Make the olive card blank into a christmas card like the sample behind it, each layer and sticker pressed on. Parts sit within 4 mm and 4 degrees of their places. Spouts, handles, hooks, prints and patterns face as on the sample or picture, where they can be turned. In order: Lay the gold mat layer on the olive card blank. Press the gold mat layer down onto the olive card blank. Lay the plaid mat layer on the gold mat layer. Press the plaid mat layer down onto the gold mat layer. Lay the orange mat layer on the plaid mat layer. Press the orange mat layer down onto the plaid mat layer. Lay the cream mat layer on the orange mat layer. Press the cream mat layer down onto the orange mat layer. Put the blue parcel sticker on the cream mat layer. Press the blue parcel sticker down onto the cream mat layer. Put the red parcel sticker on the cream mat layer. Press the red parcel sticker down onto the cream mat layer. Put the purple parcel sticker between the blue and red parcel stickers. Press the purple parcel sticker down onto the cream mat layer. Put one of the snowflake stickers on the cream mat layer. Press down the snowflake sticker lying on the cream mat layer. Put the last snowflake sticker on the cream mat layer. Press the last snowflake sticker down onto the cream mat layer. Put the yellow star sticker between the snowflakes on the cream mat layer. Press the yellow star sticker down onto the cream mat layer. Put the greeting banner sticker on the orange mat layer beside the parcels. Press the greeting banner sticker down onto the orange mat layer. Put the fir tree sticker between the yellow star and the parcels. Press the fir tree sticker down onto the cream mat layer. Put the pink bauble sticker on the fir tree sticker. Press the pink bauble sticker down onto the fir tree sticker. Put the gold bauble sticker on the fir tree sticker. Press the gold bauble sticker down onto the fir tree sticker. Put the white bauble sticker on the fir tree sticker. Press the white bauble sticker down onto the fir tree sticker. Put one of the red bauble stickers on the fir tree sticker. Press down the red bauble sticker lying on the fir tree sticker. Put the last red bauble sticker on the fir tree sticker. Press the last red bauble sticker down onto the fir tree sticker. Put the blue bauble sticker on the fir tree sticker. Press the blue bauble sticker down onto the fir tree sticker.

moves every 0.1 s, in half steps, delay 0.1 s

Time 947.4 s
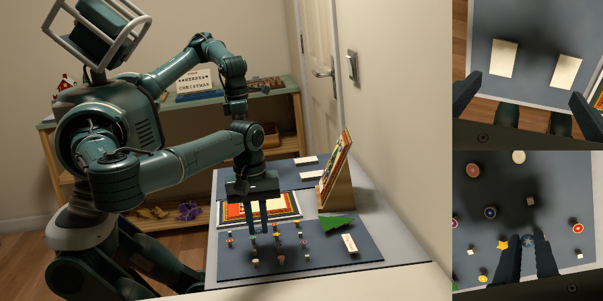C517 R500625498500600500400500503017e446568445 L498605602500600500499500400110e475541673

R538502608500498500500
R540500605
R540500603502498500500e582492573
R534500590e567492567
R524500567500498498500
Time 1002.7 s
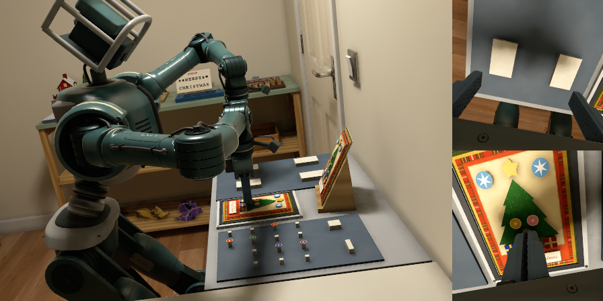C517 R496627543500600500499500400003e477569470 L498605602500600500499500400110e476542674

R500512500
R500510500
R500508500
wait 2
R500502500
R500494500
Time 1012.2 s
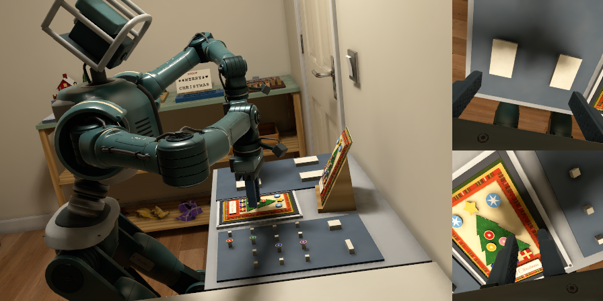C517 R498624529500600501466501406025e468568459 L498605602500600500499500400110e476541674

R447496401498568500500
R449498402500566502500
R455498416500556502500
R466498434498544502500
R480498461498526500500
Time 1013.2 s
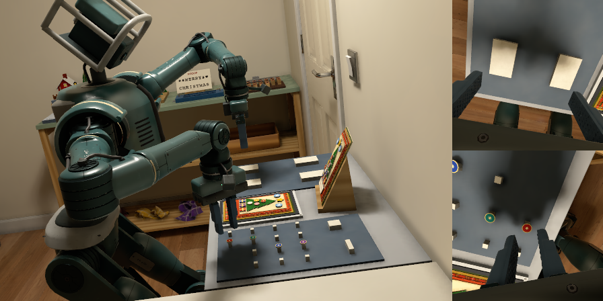C517 R482623498500600500413501451025e433569441 L498605602500600500499500400110e476541674

R500508500
R500518500
R498530500
R498534500
R500524500
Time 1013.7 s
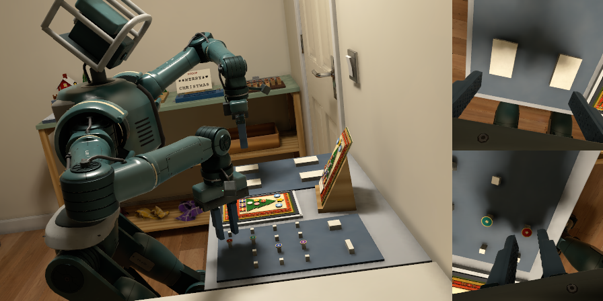C517 R482627498500600500413500450025e433569441 L498605602500600500499500400110e476541674

R500510500
hold
hold
R500500500500500500484
hold
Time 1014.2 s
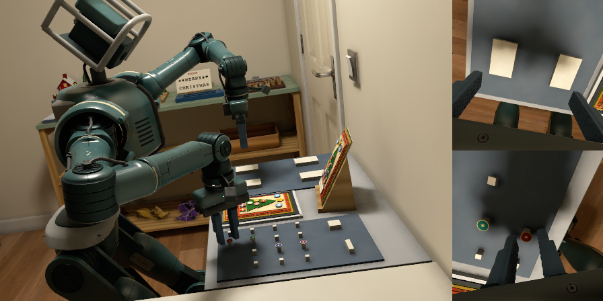C517 R482630498500600500413501450023e433570441 L498605602500600500499500400110e476541673

hold
hold
hold
R500494500
R500486502500500500496
R503480510
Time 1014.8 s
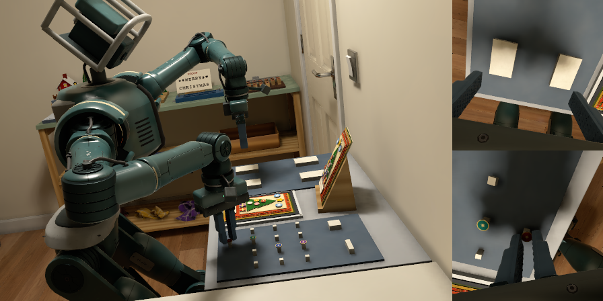C517 R482629499500600500413501450013e433570441 L498605602500600500499500400110e476541673

R508480525
R516486554e565492519 Le498500500
R522494584500500502500
R527498601
R528500607
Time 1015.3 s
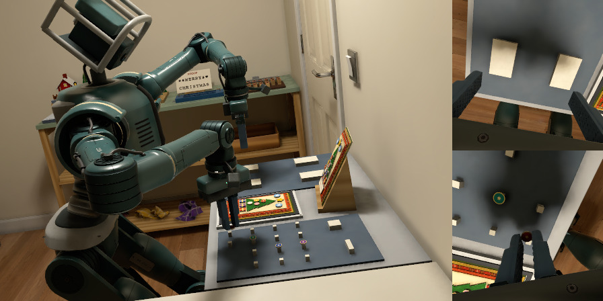C517 R485625509500600500413500450013e445568445 L498605602500600500499500400110e475541673

R528502609
R530502609e601496582
R530500607e590492586
R527500601500500500500
R520500578
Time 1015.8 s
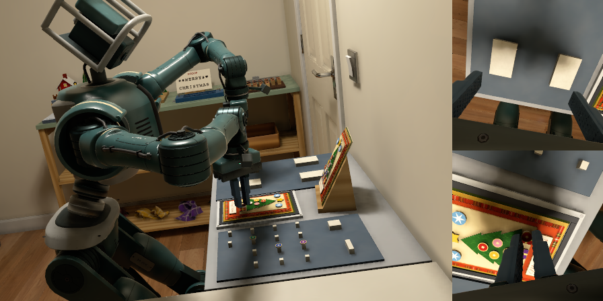C517 R494625540500600500413500450013e477568469 L498605602500600500499500400110e475542673

R514498551
R507500523
hold
hold
hold
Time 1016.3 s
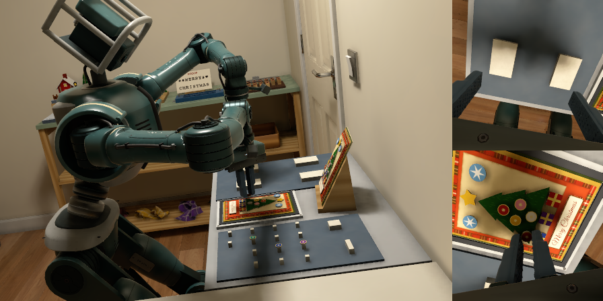C517 R496625549500600500413500450013e481568475 L498605602500600500499500400110e475542673

hold
hold
hold
R500500498
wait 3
R500504500
R500510500
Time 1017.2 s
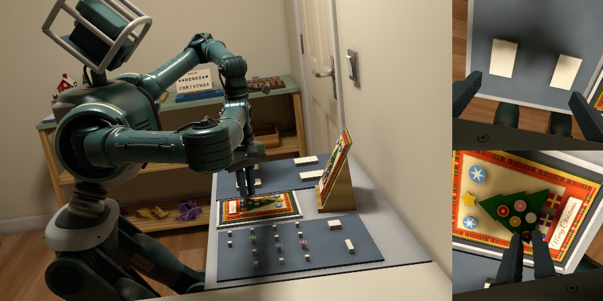C517 R496625549500600500413500450013e481568475 L498605602500600500499500400110e475542673

R500516500
R500518502
R500512500
R500504500500500500510
R500500500500500500506
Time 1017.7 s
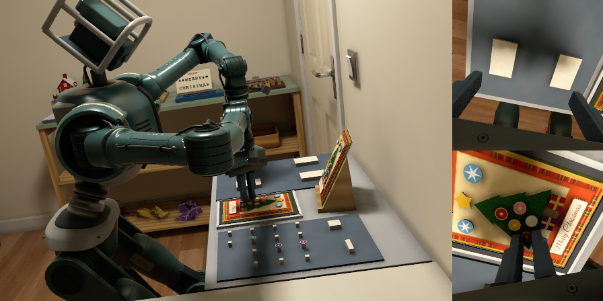C517 R496629549500600500413500450013e481570475 L498605602500600500499500400110e475542673

hold
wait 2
R500494500
R500488500
R500490500
hold
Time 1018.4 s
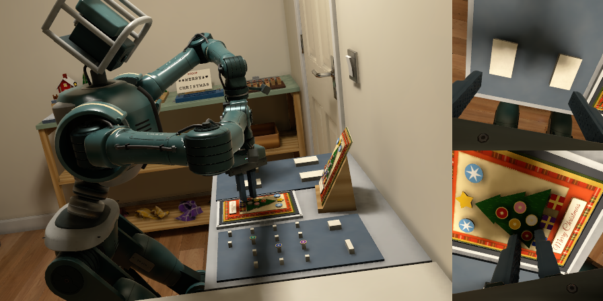C517 R496627549500600500413500450019e481569475 L498605602500600500499500400110e475542673

hold
R500498500500500500488
hold
hold
hold
hold
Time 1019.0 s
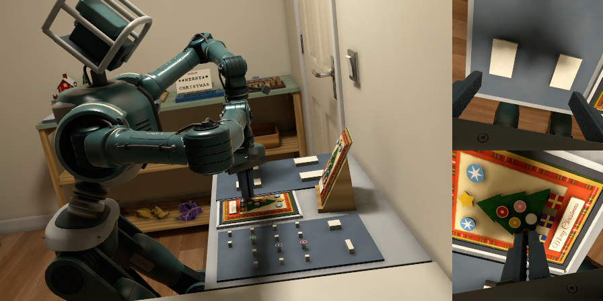C517 R496627549500600500413500450004e481569475 L498605602500600500499500400110e475542673

hold
R500504500
R500510500
R500512500
R500510500
R500508500
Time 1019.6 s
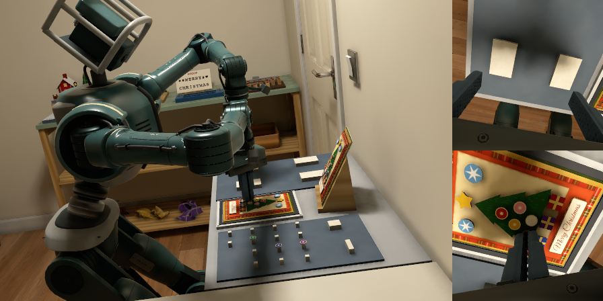C517 R496628549500600500413500450004e481570475 L498605602500600500499500400110e475542673

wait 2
R500502500
R500494498
R500484498500502500500
R501476494500504500522
R506482471500514500500
R512490444500526500500
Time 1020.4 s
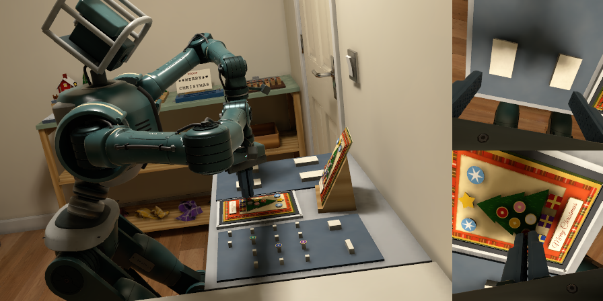C517 R496625548500600500412500452004e480568473 L498605602500600500499500400110e475542673

R516496417500538500500
R517496398500546500500e434494425
R520498390500552500500
R522498388500552500500
R522500388498552500500
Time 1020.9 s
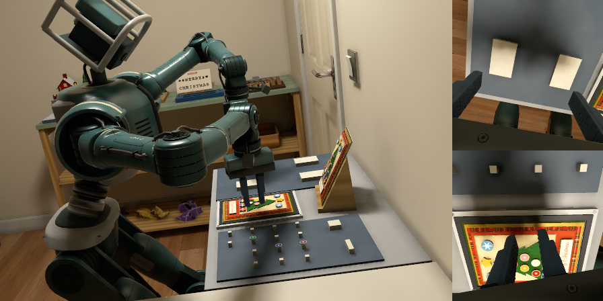C517 R500624527500600500401501484026e467567459 L498605602500600500499500400110e475541673

R522498388498552500500
R520498388498552500500
R520496390498550500500
R521496398498548500500
R519498410500542500500
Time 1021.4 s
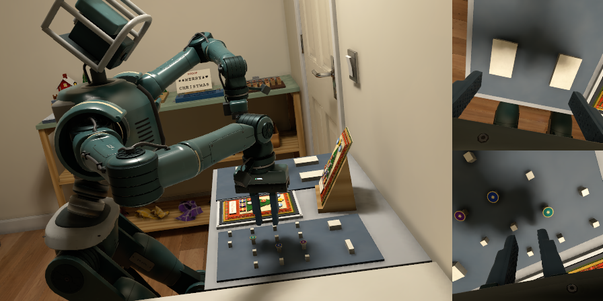C517 R506623495500600500406500535026e447568446 L498605602500600500499500400110e475541673

R511500440500528500500
R504500471500512500500
R503500492498504500500
hold
hold
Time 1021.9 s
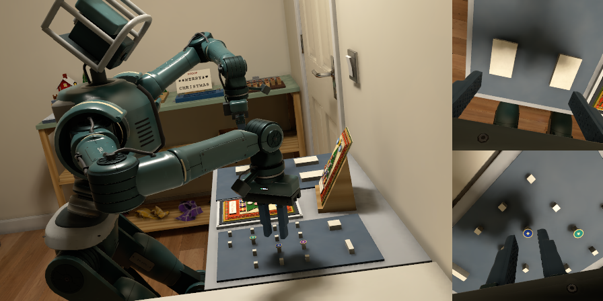C517 R508623484500600500414500551026e444569444 L498605602500600500499500400110e475541673

hold
hold
hold
R498500502
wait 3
R500508500
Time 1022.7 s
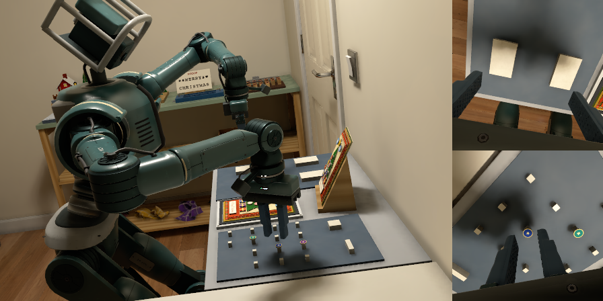C517 R508623484500600500414500551026e444569444 L498605602500600500499500400110e475541673

R500518500
R500530500
R500534502
R498524500
R500510500
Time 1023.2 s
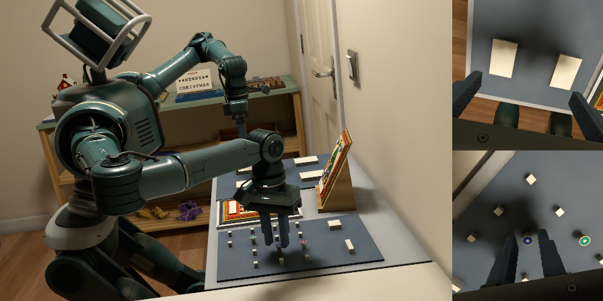C517 R508629485500600500414500551026e444570445 L498605602500600500499500400110e475541673

R500502500
hold
R500500500500500500483
hold
hold
hold
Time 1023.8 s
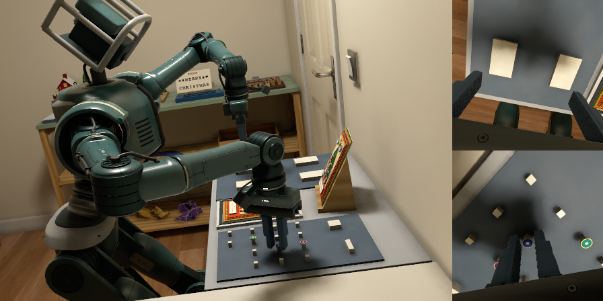C517 R508630484500600500414500551014e444570445 L498605602500600500499500400110e475541673

hold
R500494500
R500486502
R498480510
R494478525e507488503 Le498500500
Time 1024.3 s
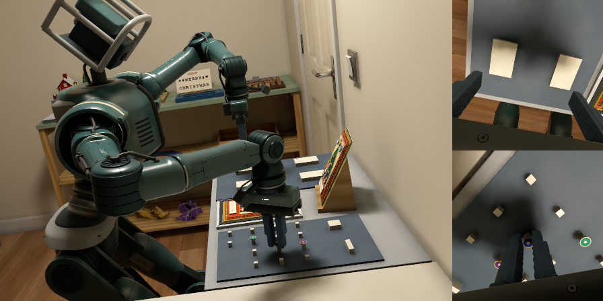C517 R508628485500600500414500551013e444570445 L498605602500600500499500400110e475541673

R488486554
R482494584
R477500603
R474500609502500502500
R474500611
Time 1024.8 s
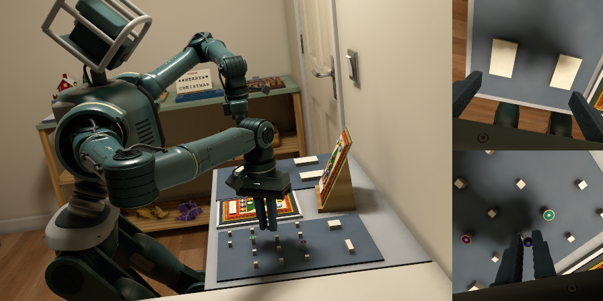C517 R504625501500600499414501551013e451569448 L498605602500600500499500400110e475541673

R474500613e567494545
R474500611e573492556
R475500605
R480500584
R486500559500500502500
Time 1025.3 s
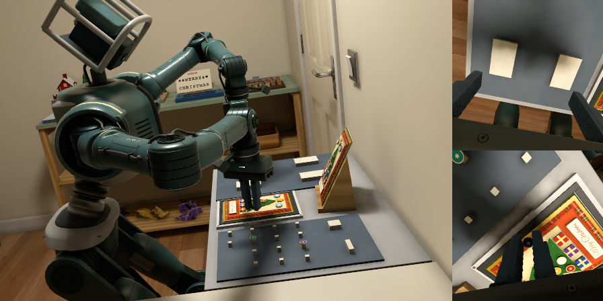C517 R497625532501600500414501551013e471568462 L498605602500600500499500400110e475541673

R494500529
R498500510
hold
hold
hold
R502504500
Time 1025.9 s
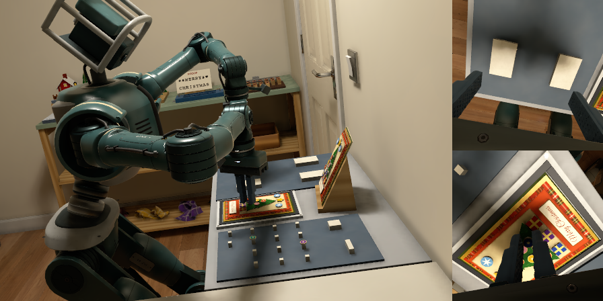C517 R496625537500600500414500551013e474568465 L498605602500600500499500400110e475541673

R502510500
R500516500
R498518498
R498512498
R500506498500500500510
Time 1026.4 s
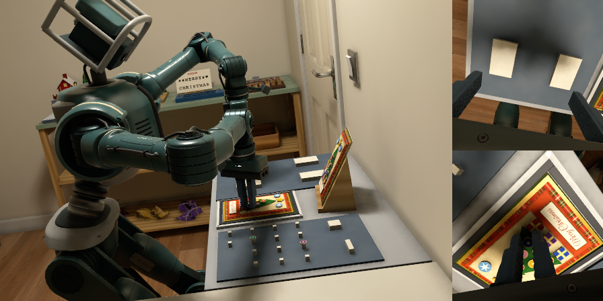C517 R496629537500600500414500551013e474570465 L498605602500600500499500400110e475541673

R500500500500500500506
R500500500
hold
hold
R500494500
R500488500
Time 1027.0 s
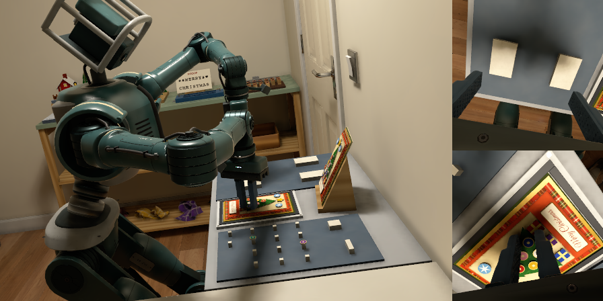C517 R496629537500600500414500551019e474570465 L498605602500600500499500400110e475541673

R500488500
hold
hold
R500500500500500500488
hold
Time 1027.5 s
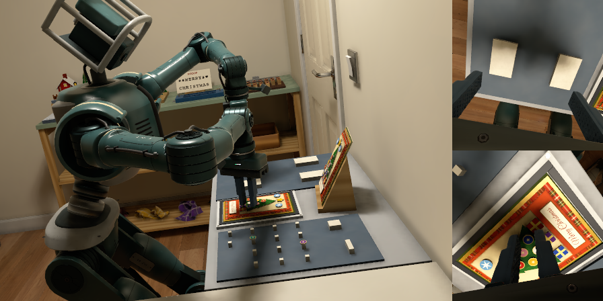C517 R496627537500600500414500551018e474569465 L498605602500600500499500400110e475541673

hold
hold
R500502500
R500506500
R500510500
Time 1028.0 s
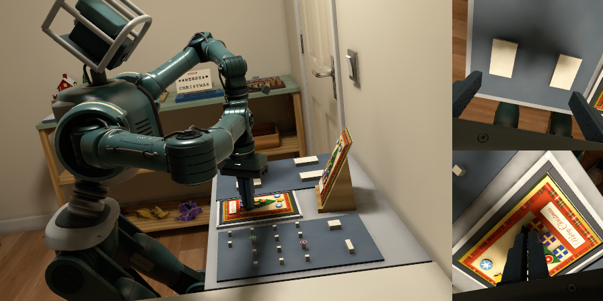C517 R496627537500600500414500551004e474569465 L498605602500600500499500400110e475541673

R500512500
R500510500
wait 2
R500500500
R500494500
R500484500
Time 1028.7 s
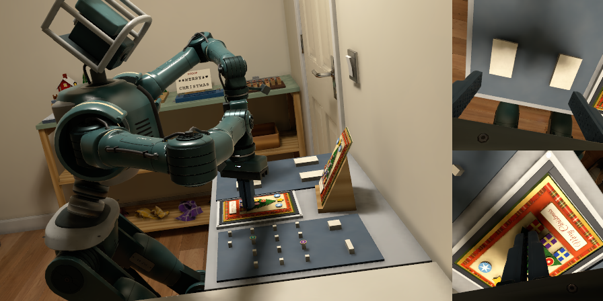C517 R496628537500600500414500551004e474570465 L498605602500600500499500400110e475541673

R500474502500496500540
R499470504500482500540
R495470507502466498540
R491468509502450498540e503480506
R487464510500440500540e505474509
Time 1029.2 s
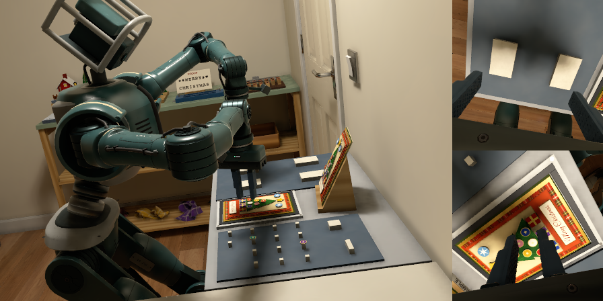C517 R495621538501600500405500531034e474566466 L498605602500600500499500400110e475541673

R488460512500434500540e505476507
R488460512502432500540e505486509
R488460512502432500540e505486509
R488460514500432500540
R490460514500432498540
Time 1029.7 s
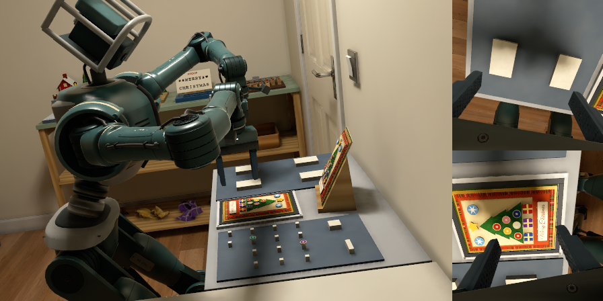C517 R491610542500600500404500471079e475561468 L498605602500600500499500400110e475541673

R490460512502434498500
R488460512502434500500
R488460512500432500500
R488460512500432500500
R488462512502436500500
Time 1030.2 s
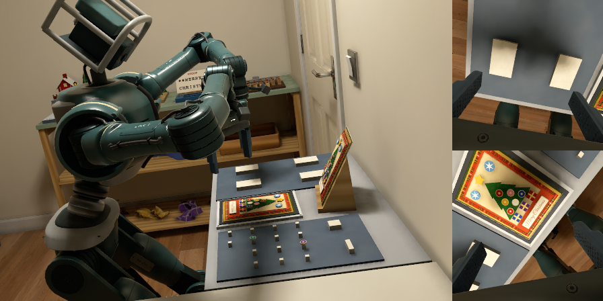C517 R489600544500600500434500425110e477559470 L498605602500600500499500400110e475541673

R491468509502448500500
R493478507500460500500e503486508
R497488505500478500500
R498496502500492500500
hold
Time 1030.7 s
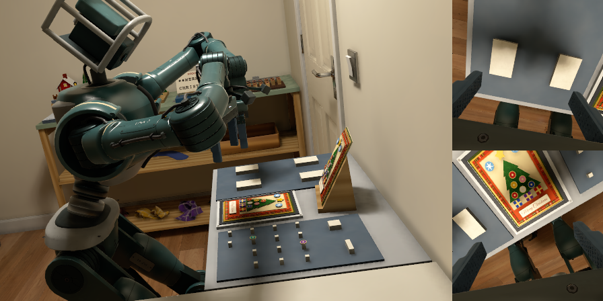C517 R487594546500600500465500406110e478556473 L498605602500600500499500400110e475541673

hold
R500500500
hold
hold
hold
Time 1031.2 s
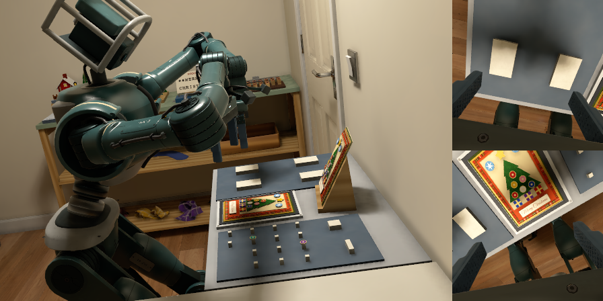C517 R487594546500600500465500406110e478556473 L498605602500600500499500400110e475541673

hold
hold
hold
hold
hold
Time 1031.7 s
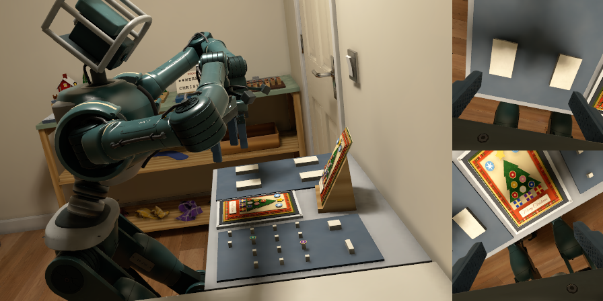C517 R487594546500600500465500406110e478556473 L498605602500600500499500400110e475541673

done
